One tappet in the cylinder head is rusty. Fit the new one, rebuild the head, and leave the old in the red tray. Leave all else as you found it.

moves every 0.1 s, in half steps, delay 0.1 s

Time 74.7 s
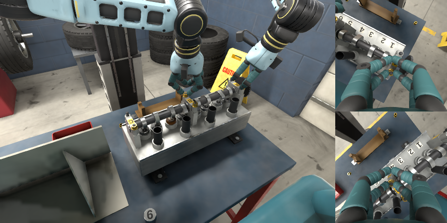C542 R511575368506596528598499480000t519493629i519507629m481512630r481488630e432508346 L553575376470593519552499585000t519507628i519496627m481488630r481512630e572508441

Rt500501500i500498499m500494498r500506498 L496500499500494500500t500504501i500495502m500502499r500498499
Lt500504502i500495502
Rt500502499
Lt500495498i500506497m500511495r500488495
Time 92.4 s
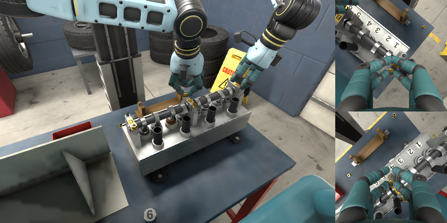C542 R511575368507596529597500476004t519490631i519510631m481512632r481488631e432507346 L553575376469594514541500591000t519507628i519496627m481488630r481512631e573507443

R497500501m500492493r500507493 Lt500507501i500492502m500500499r500499499
R497500501500502500500i500507500m500493494r500506494 Lt500509502i500489503m500496500r500503500
Rm500493495r500505495 L496498502500502500500t500509501i500489502m500495500r500505500
R497494501500504500500m500495496r500505497 L496496502500504500500m500495500r500505500
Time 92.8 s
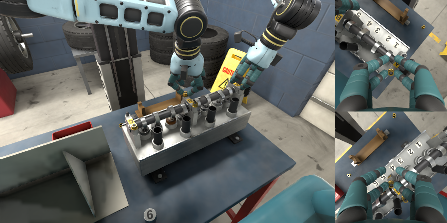C542 R511575368507596529597500476019t519482631i519518631m481513629r481487629e432507346 L553575376469594514541500591012t519515630i519487630m481485631r481514631e573507443

R497492501500506500500m500496497r500504498 L496494502500506500500t500502500
R498488499500514500500m500496498r500503499 L499492502501514503500m500499500
R498488499500530500500m500498500r500501500 L501488503502530504500
R501488498499554502500m500500501r500499501 L502486504506554509500t500499500i500501500
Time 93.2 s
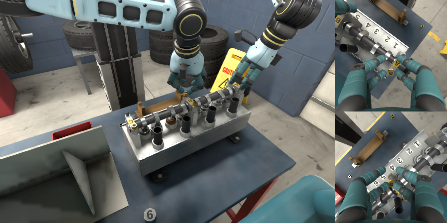C542 R511574368508595529596500473020t519482631i519518631m481511627r481488628e431507346 L553575376469594515544500590022t519519631i519481631m481482631r481518631e572507443

R505490496500588500500m500505503r500495503e479474489 L504486505511588512500i500501500
R507492493500614500500m500507503r500494503e477464487 L507490504517614514500
R508494488500632500500m500507503r500494503e478460490 L508492503520632513500
R505496489500638500500r500496501e491464496 L508494503521638509500
